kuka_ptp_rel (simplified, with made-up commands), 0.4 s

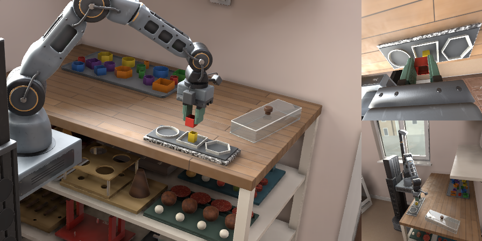R joints 51 28 94 0 57 -51, 360 -377 91, -1 0 -100, -1 -100 0, 28. Torso joints 469. Base. Camera -1087 -1095 827, 80 42 -42, 49 -87 7

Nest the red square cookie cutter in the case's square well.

PTP_REL {A1 1.45, A2 1.19, A3 -0.57, A4 0.24, A5 -0.53, A6 -2.84}
GRIP(22.0)
